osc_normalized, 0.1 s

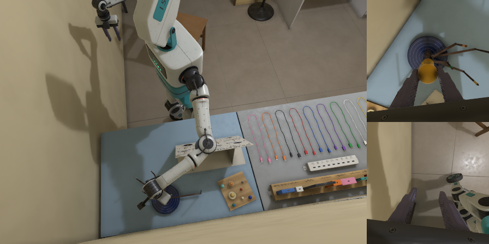R 240 -460 301, 0 0 -100, -87 49 0, 52. L 482 561 203, 1 0 -100, 39 -92 1, 42. Base. Camera 393 752 1395, -18 -37 -91, -85 53 -5

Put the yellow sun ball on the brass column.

[0.000, 0.000, 0.000, 0.000, 0.000, 0.000, 0.19, 0.000, 0.000, 0.000, 0.001, -0.003, -0.002, 0.41, 0.000, 0.000, 0.000]
